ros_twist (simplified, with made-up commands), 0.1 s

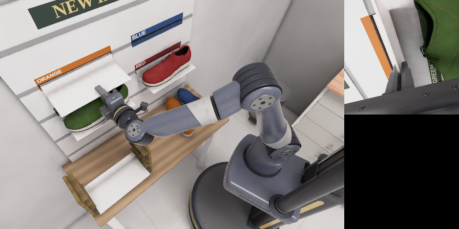R 667 241 451, 96 -29 -2, -2 1 -100, 4. Base. Camera 225 550 1006, 27 -52 -81, -86 -51 4

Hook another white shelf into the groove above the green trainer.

twist: {linear: {x: -0.011, y: 0.002, z: -0.022}, angular: {x: -0.01, y: -0.06, z: 0.03}}
gripper: {position: 0.000}
cmd_vel: {linear: {x: 0.000, y: 0.000}, angular: {z: 0.00}}
